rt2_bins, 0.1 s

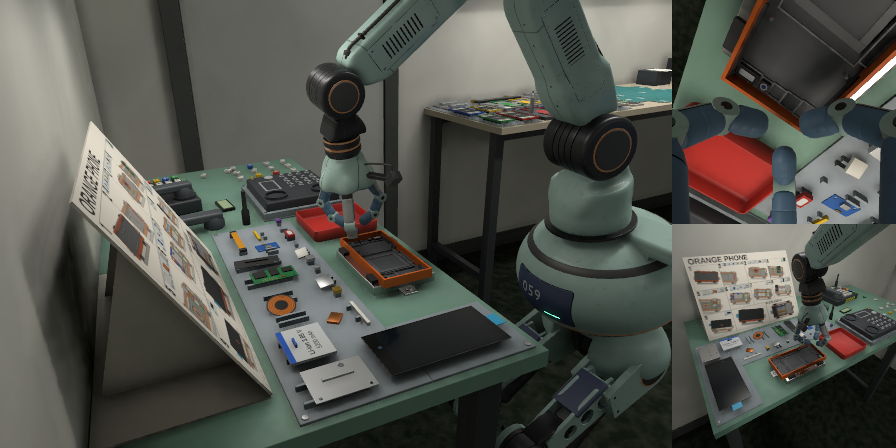R 412 -81 46, -15 -13 -98, 99 6 -16, 25, tips 0 -21 132, 17 10 132, -18 10 133. Base. Camera 739 673 394, -34 -86 -38, -92 38 -4

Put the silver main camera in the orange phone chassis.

0 136 128 128 133 129 152 210 128 128 128 128 128 128 128 128 128 128 128 128
